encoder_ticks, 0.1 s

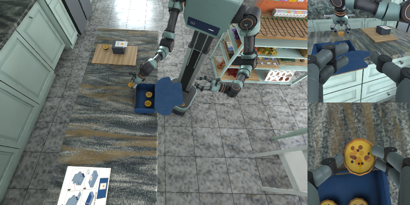R joints 32 -9 72 -36 -90 154, 628 -278 1012, 22 -46 -86, -91 -42 -1, 44, tips 0 -32 145, 12 27 146, -12 32 146. L joints -6 32 105 114 -73 7, 427 150 1131, 18 -98 -10, -98 -17 -2, 32, tips 0 25 145, 12 -24 146, -12 -24 147. Torso joints 871. Base. Camera 1077 155 1910, -40 -21 -89, -52 86 3
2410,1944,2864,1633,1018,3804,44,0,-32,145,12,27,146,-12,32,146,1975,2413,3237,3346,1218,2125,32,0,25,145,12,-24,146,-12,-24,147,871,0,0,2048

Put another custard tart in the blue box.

2419,1938,2847,1625,1022,3810,29,0,-28,144,12,24,146,-12,30,146,1982,2415,3221,3354,1211,2118,32,0,25,145,12,-24,146,-12,-23,146,871,17,24,2075
